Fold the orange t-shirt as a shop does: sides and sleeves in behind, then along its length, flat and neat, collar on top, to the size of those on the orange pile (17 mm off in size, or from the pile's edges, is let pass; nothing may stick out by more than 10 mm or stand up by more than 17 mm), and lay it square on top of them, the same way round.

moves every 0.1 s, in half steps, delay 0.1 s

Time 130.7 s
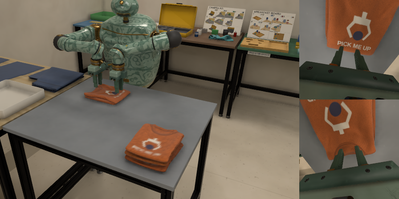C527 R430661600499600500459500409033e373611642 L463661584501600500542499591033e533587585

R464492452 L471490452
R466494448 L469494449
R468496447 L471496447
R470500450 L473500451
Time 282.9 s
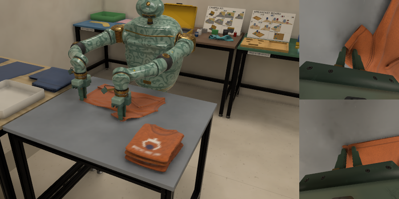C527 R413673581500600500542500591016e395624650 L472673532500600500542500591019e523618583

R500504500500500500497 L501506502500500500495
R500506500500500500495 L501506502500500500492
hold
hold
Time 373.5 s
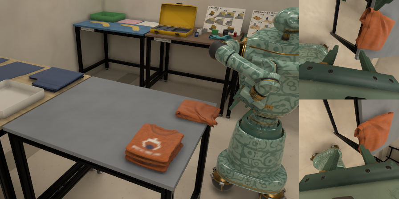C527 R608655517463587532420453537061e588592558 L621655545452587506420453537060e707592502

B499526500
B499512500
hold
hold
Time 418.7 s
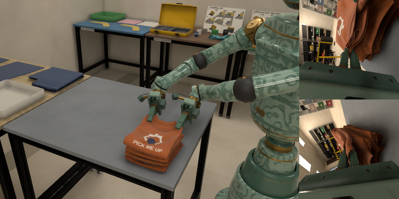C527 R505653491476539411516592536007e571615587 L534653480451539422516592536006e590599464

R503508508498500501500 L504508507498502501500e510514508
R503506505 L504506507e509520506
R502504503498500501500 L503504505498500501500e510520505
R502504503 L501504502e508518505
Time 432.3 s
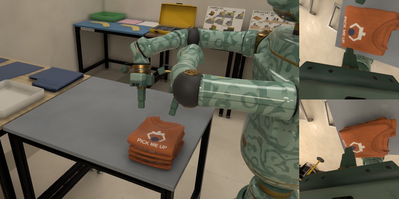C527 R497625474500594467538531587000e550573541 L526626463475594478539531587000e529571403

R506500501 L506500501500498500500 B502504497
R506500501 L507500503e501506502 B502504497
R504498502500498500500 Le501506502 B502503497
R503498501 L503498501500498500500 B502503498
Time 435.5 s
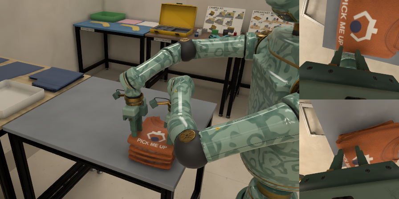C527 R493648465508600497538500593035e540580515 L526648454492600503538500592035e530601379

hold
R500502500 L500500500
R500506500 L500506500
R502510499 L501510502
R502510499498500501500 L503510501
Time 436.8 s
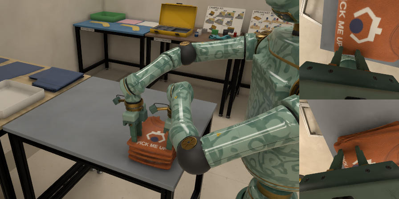C527 R493654465508600496538500593035e541583514 L526654454492600503538500592035e533605380

R503510501 L502512499
R503512501 L500510500
R500514500 L500510500
R500496500 L500498500
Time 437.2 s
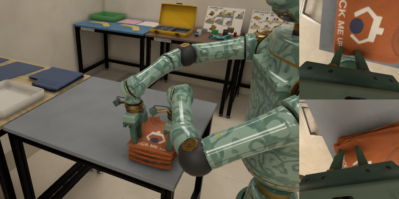C527 R493656464508600496538501593035e541585513 L526656454491600503538500592035e534607380

hold
L500500500
hold
hold
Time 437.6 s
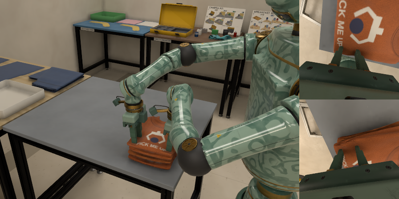C527 R493655465508600496538500593035e541584514 L526655454492600503538500592035e533606380

hold
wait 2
R501500497502500499500 L501500497
L498500497
R498502497 L498500497
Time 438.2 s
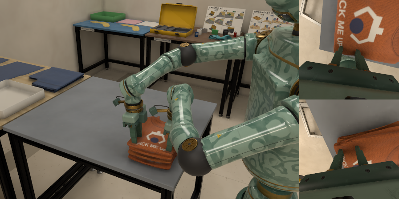C527 R493655464508600497538500593035e541584513 L526655454492600503538500592035e533606379

R498502497500502500500 L497502495
R497500495 L496502493
R497500495 L496500493
R497500495 L497500495
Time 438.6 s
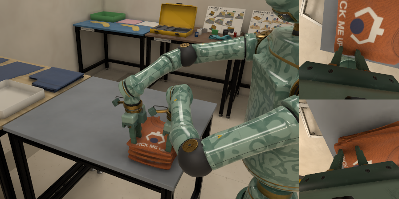C527 R492655464508600497539499592035e541584512 L525655453492600503538500592035e533606378

R497502495 L498502497500502500500
L498502497
R499500498
hold
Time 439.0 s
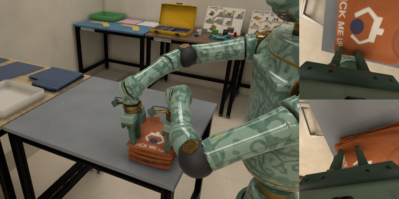C527 R492655463508600497539499592035e540585511 L524656452492600504539500592035e533606378

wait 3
R499500498500502500500
hold
R502500499
hold
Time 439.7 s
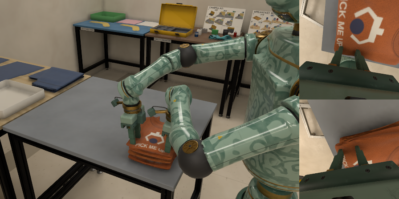C527 R492655463509600497539499592035e540584510 L524656452492600504539500592035e533606378

hold
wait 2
R500502500498500501500
L501500502499500498500
R501500502
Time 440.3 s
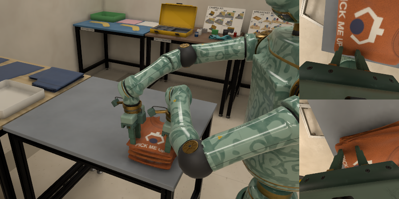C527 R492655463508600496539500592035e541585511 L524656452492600503539500592035e533606378

R502500503 L501500502
R503500505 L502500503
R503502505 L503502505
R503502505 L503500505
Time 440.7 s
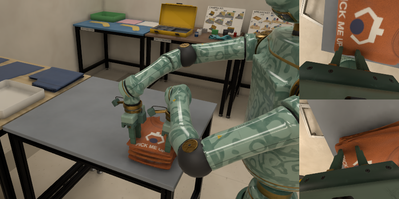C527 R492655464508600496539500592035e541584512 L525656452493600503539500592035e533606379

R503500508 L504500507
R504500509500502500500 L504500507
R504502509 L504500507
R504502509 L503500508
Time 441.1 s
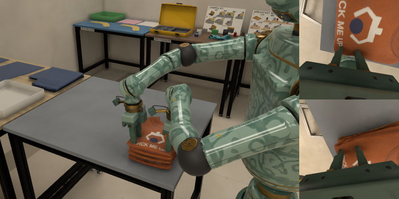C527 R493655465508600496540500592035e541584514 L525656454492600503539500592035e533606380

R504500507 L503502508
R505500508 L504500507
R504500509 L505500508500502500500
R504500509 L504500509
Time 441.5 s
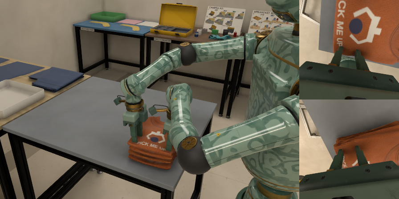C527 R494655467508600496540500592035e541584516 L526656455493600503539500592035e533606381

R504502507 L503502508
R504502507 L504500507
R504500507 L504500507
R503500508 L504500507
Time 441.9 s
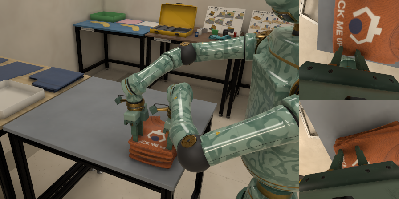C527 R494655468508600496540500592035e542584518 L526656457492600503540500592035e533606383

R503502508 L503500505
R504500507 L503502505
R503500505 L503502505
R502502503 L502500503
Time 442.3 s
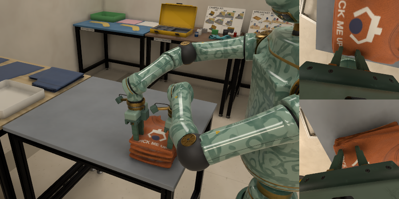C527 R495655469508600496540500592035e542584519 L527656458492600503540500592035e533606384

R502502503 L501500502
R502500503 L501500502
hold
hold
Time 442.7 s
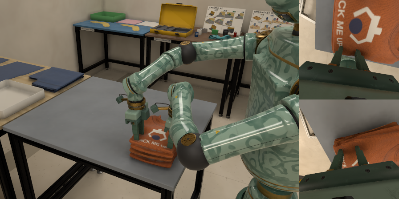C527 R495655470508600496540500592035e542584520 L527656458492600503540500592035e533606384

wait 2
R501498502 L501498502
R501494502 L501494502
R500490500 L500490500
R502486499 L502488499
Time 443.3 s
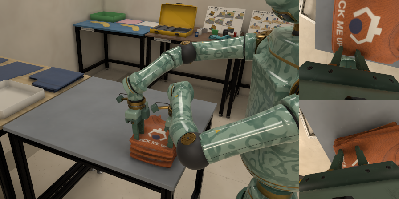C527 R495655470508600496540500592035e542584520 L527655458493600503540500592035e533606384

R502480499 L502482499
R500476500 L500476500
R500470500 L500468500
R501464497 L499464498
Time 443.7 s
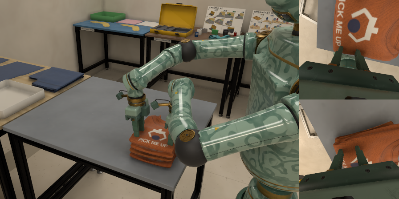C527 R495650470508600496540500592035e542581521 L527650458492600503540500592035e531602384

R500460496 L498460497
R500458496 L500458496
R500462496 L500462496
R498466494 L500466496
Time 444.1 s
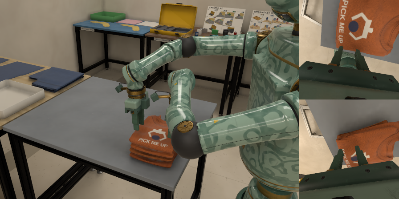C527 R495643470508600496540500592035e542577522 L527643458492600503540500592035e529596384

R498472494 L500472496
R498478494 L500478496e497492495
R501490497
L502498499500500500500
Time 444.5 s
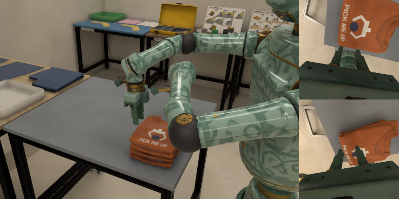C527 R494636468508600496540501592035e541574521 L527637457492600503540500592035e527592383

L500500500
hold
R501500497 L501500497502500499500
R499502491505500497500 L496502491504500500500
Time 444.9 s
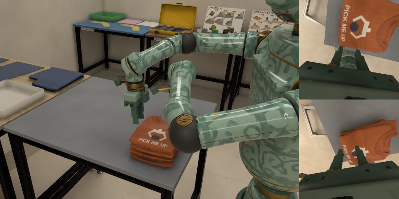C527 R494636468508600496540500592035e541573521 L526636457493600503540500592035e527592383

R497508481511500495504 L491508482508498497500
R497512473513498494500 L489512476511498498500
R497514473515496493500 L488514474512498497500
R498518478516496492497 L490518478514498496500
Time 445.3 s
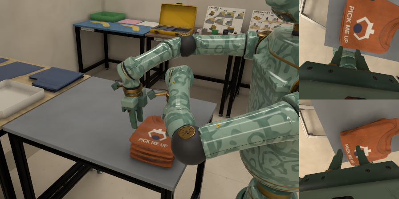C527 R493638464512599504539492592039e539574513 L524638453494599510539493592035e529596377

R497522481517498494500 L493520481514498496500
R499524487516498495500 L495522489511498498500
R501524494511498495507 L500524496509498499500
R502524499 L500524500
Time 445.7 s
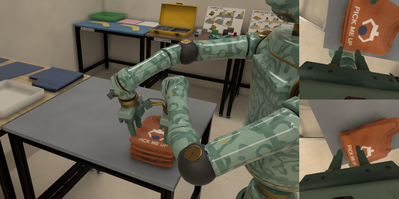C527 R493643460518597516537479591039e539577498 L523643449497598519537484591035e532603369

R500524500 L500524500
R500522500 L502522499
R502520499 L502518499
R502512499 L500512500
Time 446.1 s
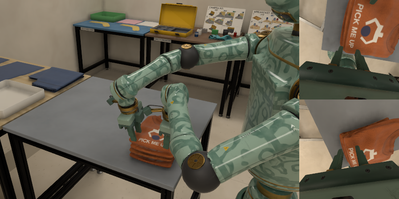C527 R493649460518597517536477590036e539580494 L523648449497598520537482591035e535607367

L501504502
hold
hold
hold
R501502502 L502504499
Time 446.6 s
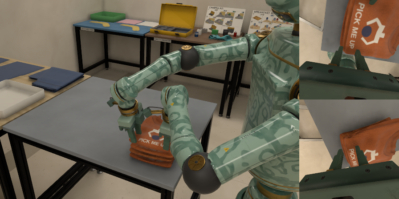C527 R493650460518597517536478590036e539581494 L523649449497598520537482591035e535608367

R501506502 L502508499e508512502
R500510500 L502510499
R502510499 L503510501
R502510499 L501512502
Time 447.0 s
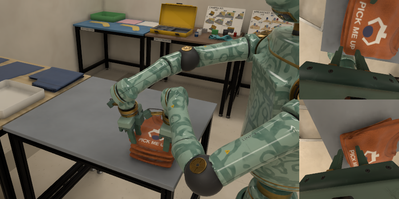C527 R493651460518597517536478590036e540582493 L523651449497598520537482591035e537610367

R501510502 L500510500
R500510500 L502510499
R502508499 L502510499
R502508499 L503510501
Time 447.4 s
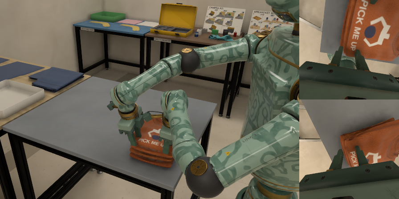C527 R493654461518597517536477590036e540584492 L523654449497598520537482591035e537611367

R500508500 L501508502
R502508499 L500506500
R502506499 L500506500
R500504500
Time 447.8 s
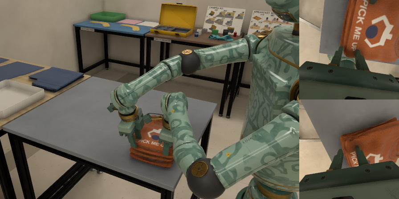C527 R493656460518597517536477590036e540585492 L523656449497598520537482591035e538613367

hold
L502500499
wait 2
R501494502 L500496500
R503490501 L500490500
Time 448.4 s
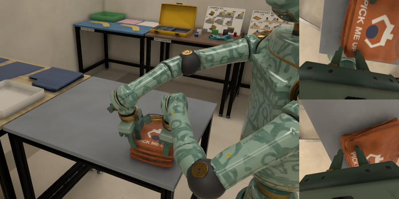C527 R493656460518597517536477590036e540585491 L523656449497598520537482591035e538613367

R502488499 L500486500
R500484500 L501484502
R501478502498500501500 L502478503498500501500
R503474505497500502503e495476529 L503474505497500502503
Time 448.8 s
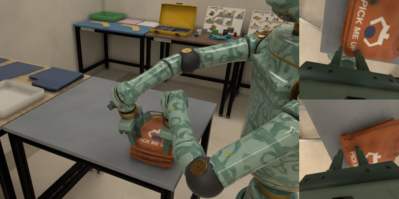C527 R493653460518597517536478590036e540584493 L523653449497598520537483591035e537611367

R507468510494500502503e493472540 L505470508496500500503
R510468515494500502495e494474547 L507468515496500500494
R509474518494500502500 L507472519495500503500
R510482522494500502500 L512482523495500503500
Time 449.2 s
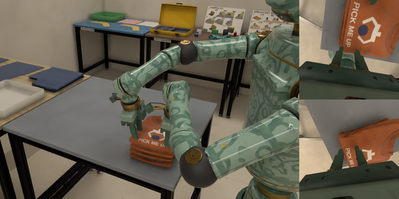C527 R494647463516598513537482591032e539578501 L524647452495598517537486592032e534607370

R514488529492500503500 L514488529494500502500
R516492540492500503497 L516490540494500502497
R517492549492500503507 L522492548494500502507
R519492552491500501500 L525494553494500502500e500492562
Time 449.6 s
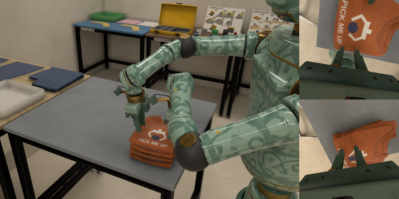C527 R497644472513599507537489592029e541576518 L528644461494599512537492593029e531602382

R520494554493500500500 L524494556495498503500
R521496555494500502496 L524496556495498503496
R520496554492500503500 L522496552495500503500
R519496547492500503500 L522496548495500503500
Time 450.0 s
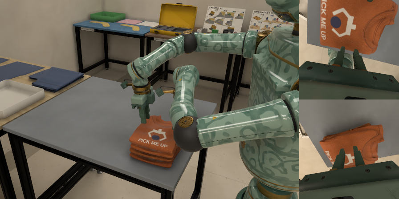C527 R501643482511599502537494593025e544575530 L532643471492599507536496593025e531600394

R517498537494500502500 L518496539496500500500
R511500528494498502500 L513498527496500500500
R509502521 L509500518
R508502512497500499503 L507502515499500503503
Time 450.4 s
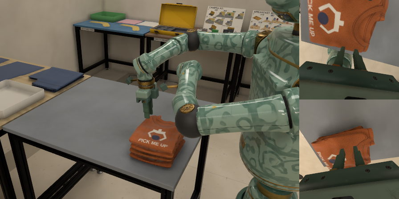C527 R504643490509600497536500593025e550576541 L536643479491600503536500593025e533597405

R505506508 L507506510
R505510508500500500495 L504510507500500500496
R504512507 L504512507
R502512503 L503514505
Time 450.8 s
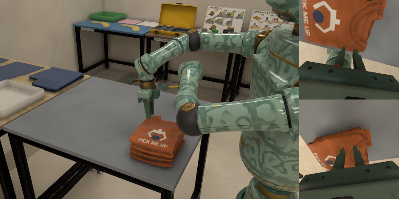C527 R506645492510599496536500593023e552577543 L537645481490599503536501593022e534597407

R502514503 L502514503
R501512502 L503512501e506518498
R500506500 L502506499e506514498
Le502504499
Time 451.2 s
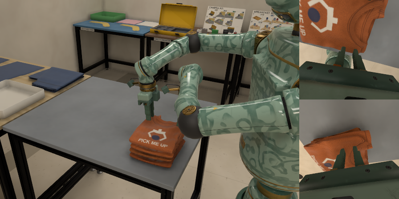C527 R506648493510599496536500593023e552579543 L537648482490599503536501593022e536600408

R502498499500500500503
hold
R500500500500500500497
hold
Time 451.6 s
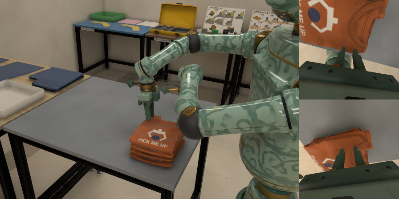C527 R506648493510599496536500593022e552579543 L537648482490599503536501593022e536600408

hold
hold
R500500500 L501502502
R502504499 L501506502
R502508499 L502510499502502499500
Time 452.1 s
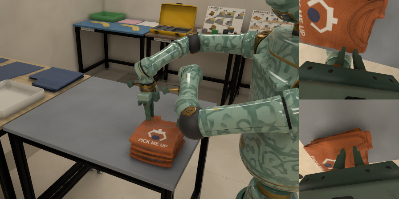C527 R506648493510599496536500593022e552580543 L537648482490599503536501593022e536600408

R502510499501502502500 L502512499
R500510500 L502510499
R501510502500500500500 L502510499
R503510501 L500510500
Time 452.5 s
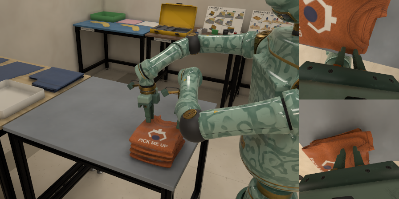C527 R506651493509600496537500593022e552581543 L537651482491599504537500593022e537602408

R502510499 L500510500
R500508500 L502510499
R500506500 L502510499
R502506499 L501508502
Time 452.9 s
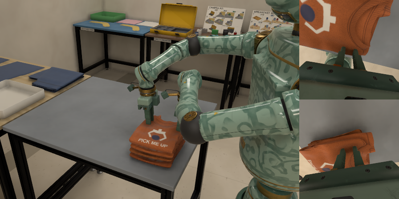C527 R506653493509599496537500593022e552582543 L537653482491599504537500593022e537604407

R502506499 L501506502
R502504499 L502504499
R500502500
hold
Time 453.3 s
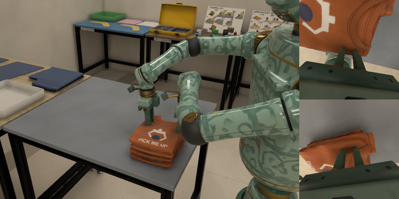C527 R506654493509599496537500593022e552583543 L537655482491599504537500593022e538605407

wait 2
L501500502
R501500502
R502500503 L502500503
R503500505 L502500503
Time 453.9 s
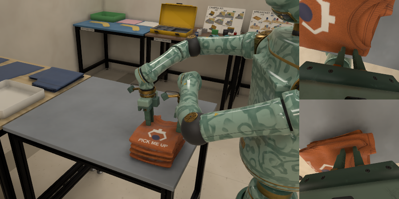C527 R506654493509599496537500593022e552583543 L537655482491599504537500593022e538605408

R503498505 L503498505
R502498503 L503498505
R502498503 L502500503
R502500503 L502500503
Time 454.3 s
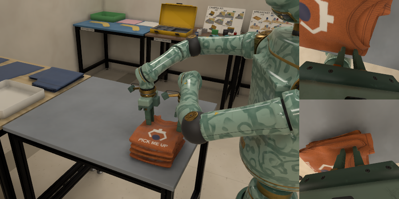C527 R506654494509599496537500593022e553583544 L537655483491599504537500593022e538604409

R502500503
L502498503
hold
hold
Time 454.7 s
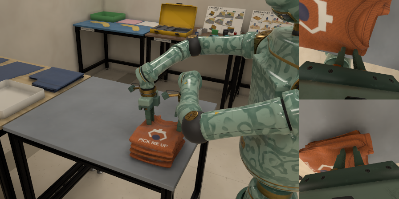C527 R506654495509599496537500593022e553583544 L538655484491599504537500593022e539604409

hold
R503500501 L502500499
L502502499
R501502502 L500504500
R500502500
R500502500 L503502501
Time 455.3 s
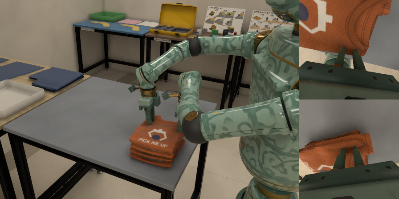C527 R507655495509599496537500593022e553583544 L538655484491599504537500593022e539605409

hold
hold
L500500500
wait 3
R501500502
R502500503
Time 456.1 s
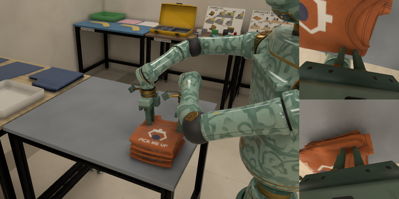C527 R506655495509599496537500593022e553584544 L538656484491599504537500593022e539605409

R502500503
R503500505
R503500505
R503500505e499490503
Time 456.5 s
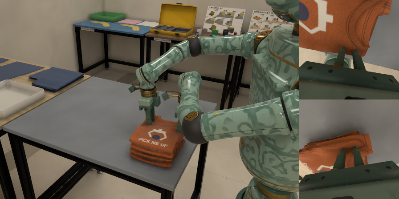C527 R507655496509599496537500593022e554584545 L538656484491599504537500593022e539605409

R503500505e499490503
R503500505e502500503
R502500503
hold
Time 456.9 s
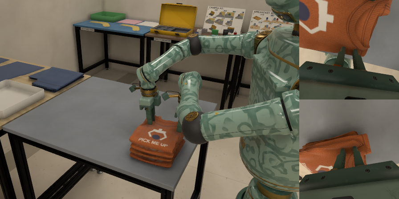C527 R507655497509599496537500593022e554583546 L538656484491599504537500593022e539605409

R501500502
hold
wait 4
R502496499500500500509 L500498500500500500509
R501494497 L500494500
